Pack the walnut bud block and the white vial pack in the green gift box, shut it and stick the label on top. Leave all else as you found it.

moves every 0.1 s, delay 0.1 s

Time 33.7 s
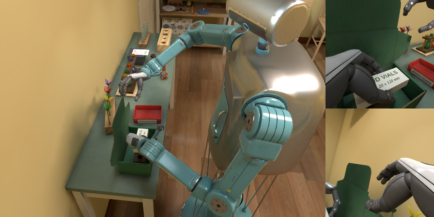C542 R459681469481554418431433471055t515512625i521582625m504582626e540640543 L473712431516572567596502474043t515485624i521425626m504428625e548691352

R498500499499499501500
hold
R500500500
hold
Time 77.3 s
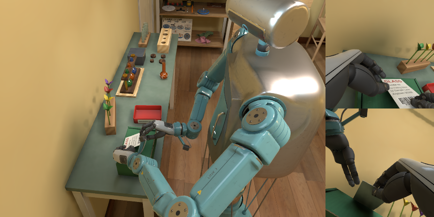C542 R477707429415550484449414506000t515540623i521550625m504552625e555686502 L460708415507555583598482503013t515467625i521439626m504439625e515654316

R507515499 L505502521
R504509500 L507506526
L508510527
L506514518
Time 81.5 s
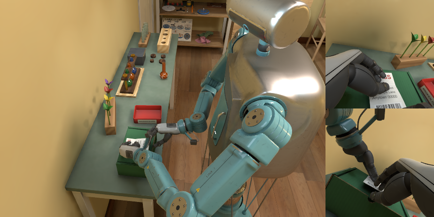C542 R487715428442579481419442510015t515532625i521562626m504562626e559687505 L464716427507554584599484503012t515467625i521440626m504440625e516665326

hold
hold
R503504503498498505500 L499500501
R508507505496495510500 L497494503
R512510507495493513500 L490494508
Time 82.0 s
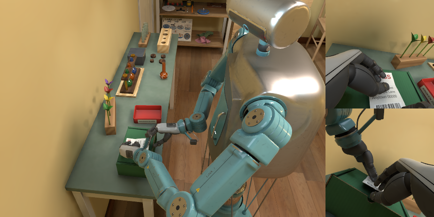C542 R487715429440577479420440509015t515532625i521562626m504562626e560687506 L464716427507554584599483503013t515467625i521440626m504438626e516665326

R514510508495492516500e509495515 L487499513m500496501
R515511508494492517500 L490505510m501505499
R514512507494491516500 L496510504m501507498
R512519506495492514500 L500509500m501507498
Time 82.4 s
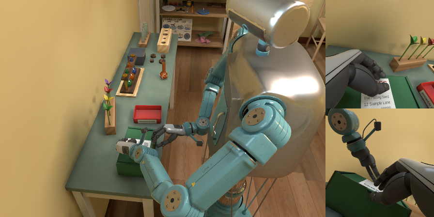C542 R492719432427560467435425507015t515532625i521562626m504562626e564685512 L460715431507555583598483503017t515467625i521440626m503431628e513664330

R508523506495494512500 L502508500m500505499
R502523503497496507500 Lm499505499
R496520501 L504505499
R495511501 L510505498e504502496
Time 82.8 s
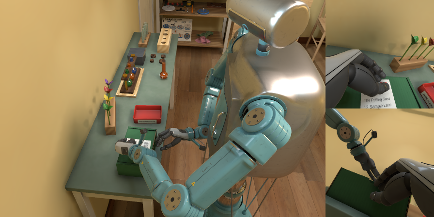C542 R496727434422545456447415506015t515532625i521562626m504562626e564686509 L459716431507554584599483503013t515467625i521440626m505439625e513665331

R498504501 L517505497e508504493
L521505497e511507492
L523505497e513508491
L523505496e513508491
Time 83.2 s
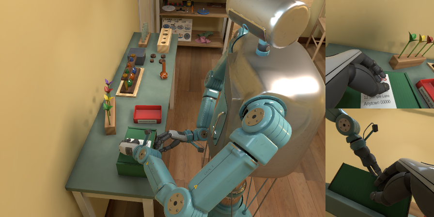C542 R495730434422545456448415506015t515532625i521562626m504562626e563687507 L464716431507554584599483503012t515467625i521440626m504441625e516666329

L523505496e514507491
L523505496m499499500e514506492
L523505496e514506492
L523505496e513506493
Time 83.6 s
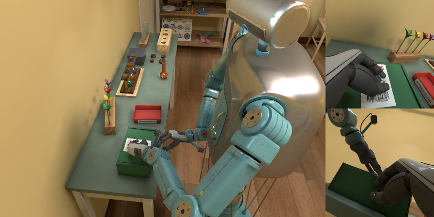C542 R495730434422545456447415506015t515532625i521562626m504562625e563687507 L473717430507554584599483503012t515467625i521440626m504441625e521669326

L523506496500500499500e513506493
L521506496m500499501e513506494
Rm500501500 L519505497e512505495
L513505498e507503497
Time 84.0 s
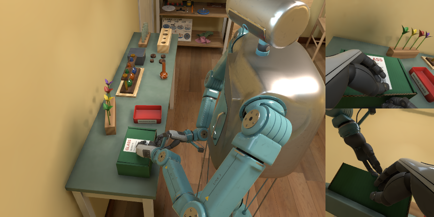C542 R495730434422545456447415506015t515532625i521562626m504562625e563687508 L482717429507554584599484502012t515467625i521440626m504441624e526671323

Lm499499501e503501499
Rm500501500 Lm499499501
hold
Rm500501500
hold
R500500499
hold
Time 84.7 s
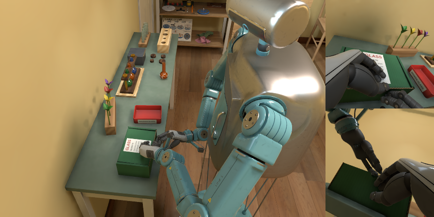C542 R495730434422545456447415506015t515532625i521562626m504561625e563687507 L484717428507554584599484502012t515467625i521440626m504440625e528672322

Lm498499501
hold
hold
L503496498
R501499500 L502486495499499499500t500502500i500498500m499496501
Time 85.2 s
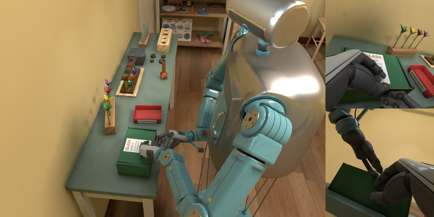C542 R495730434422545456447415506015t515532625i521562626m504562625e563687507 L484717428507554584599484502012t515467625i521440626m504440625e528672322

R509497502 L497478485500498500500t500508499i500492499m500491500
R517496506499500500500t500498500i501502500m500502501 L494476474500496500500t500513500i500487500m501487500
R521495515498501499500t500492500i501508500m500508500e511495517 L492477464499495501500t500517500i500483500m501485499e504476471
R521495525496502497500t500487500i500513500m500513500e512491523 L490477458499494502500t500517500i500483500m501484499e507472468
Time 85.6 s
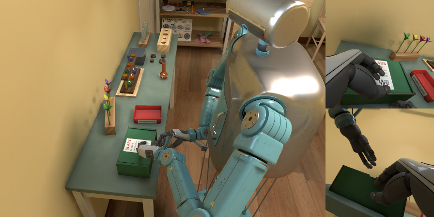C542 R499729436422545456447415507017t515531625i521563626m504563625e566686509 L483708420503555584598483507031t515476624i521430626m503429626e528667316

R518496536494504495500t500483500i500517500m500517500e514488528 L489478456499494502500t500512500
R514497543492505494500t500484500i500516500m500515500e515485529 L490478457500494501500
R512497546491505493500e515482530 L490478458500495501500m500498500
R511497547491506493500e514480529 L490480460499495501500
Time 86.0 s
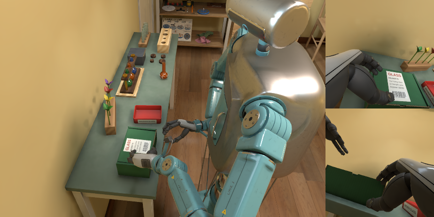C542 R506727451424547456441421518054t515513625i521582626m504582625e571682521 L479698401495556583598486516059t515490624i521416625m504416625e533655302

R511497546492506493500 L492484468499496501500
R511497543492505494500 L494489479500497501500
R509498533494504495500 L497494490
R506499523496503497500 L499498497
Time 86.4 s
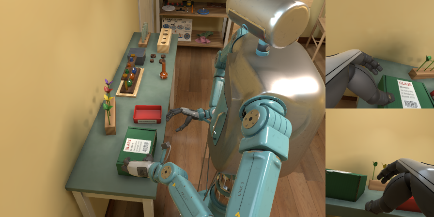C542 R511726469425549456436430530060t515509625i521584626m504584625e577673533 L476692390490556582597487521060t515491624i521416625m504415625e538644295

R502499512
R500500504
R500500500500500500500
hold
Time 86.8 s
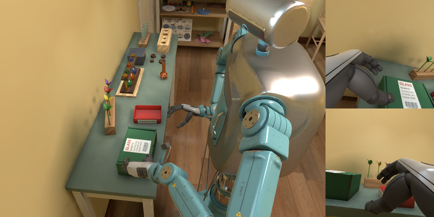C542 R512726475425550456435433534060t515509625i521584626m504584625e579670536 L475692389489556582597488521060t515491624i521416625m504415625e538643294

hold
hold
hold
hold
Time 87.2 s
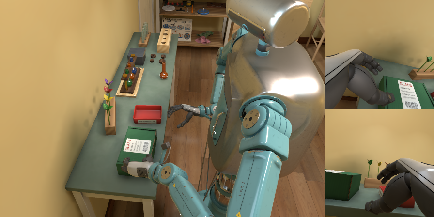C542 R512725475425550456435433534060t515509625i521584626m504584625e579670536 L475692389489556582597488521060t515491624i521416625m504415625e538643294

hold
hold
hold
hold
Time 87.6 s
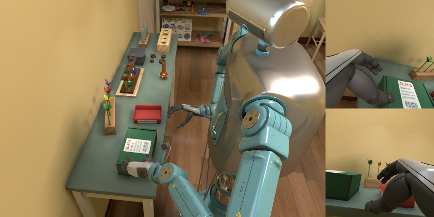C542 R512726475425550456435433534060t515509625i521584626m504584625e579670536 L475692389489556582597488521060t515491624i521416625m504415625e538643294

done
